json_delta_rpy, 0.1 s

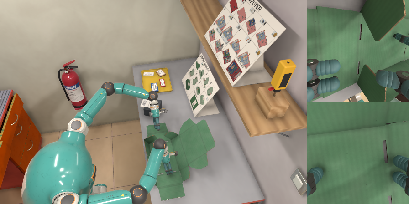R 610 35 20, 21 -3 -98, -3 -100 3, 90, tips 0 -54 145, 12 53 147, -12 53 147. L 580 282 70, 4 -64 -77, 4 -77 64, 40, tips 0 29 130, 12 -28 130, -12 -28 130. Base. Camera 489 -702 1404, 5 68 -73, 99 -13 -5

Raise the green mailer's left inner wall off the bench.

{"right": {"grip": 0.60}, "left": {"position": {"x": -0.7, "y": 5.9, "z": -2.8}, "rotation": {"roll": 2.3, "pitch": 0.1, "yaw": 0.1}}}
